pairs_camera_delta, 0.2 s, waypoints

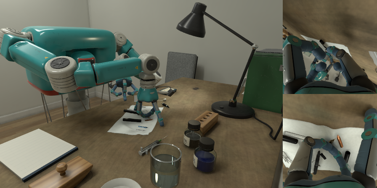R 25 92 723, 0 95 31, -81 19 -56, 0, tips 0 -3 110, 84 0 117, 0 4 110, -84 0 118. L -76 21 844, 12 88 -45, -12 46 88, 6, tips 0 0 123, 20 0 91, 0 -19 91, -19 0 91. Camera 315, -1 -95 -31

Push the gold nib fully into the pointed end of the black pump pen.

R: position x=+0 y=+1 z=+0 rotation rx=-0.2 ry=+0.0 rz=-0.1 thumb thumb_x=+0 thumb_y=+15 thumb_z=-14 index index_x=-5 index_y=+0 index_z=+3 middle middle_x=+0 middle_y=-22 middle_z=-23 ring ring_x=+4 ring_y=+0 ring_z=+2 | L: position x=+0 y=+0 z=+0 thumb thumb_x=+0 thumb_y=+1 thumb_z=+0 index index_x=+0 index_y=+0 index_z=+0 middle middle_x=+0 middle_y=-1 middle_z=+0 ring ring_x=+0 ring_y=+0 ring_z=+0
